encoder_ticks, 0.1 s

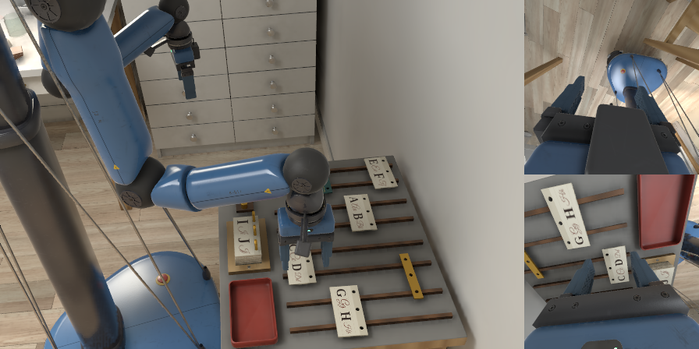R joints 32 1 111 0 -112 -109, 374 -401 81, -1 1 -100, -97 22 1, 66. L joints 18 -21 133 0 -111 -18, 281 280 90, 0 0 -100, 0 -100 0, 94. Torso joints 720. Base. Camera 142 -1017 880, 19 73 -66, 95 -29 -5
2416,2054,3313,2050,772,804,66,2251,1804,3559,2048,782,1846,94,720,0,0,2048

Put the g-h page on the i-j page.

2453,2135,3200,2047,808,766,66,2250,1804,3559,2048,781,1846,94,720,0,0,2048
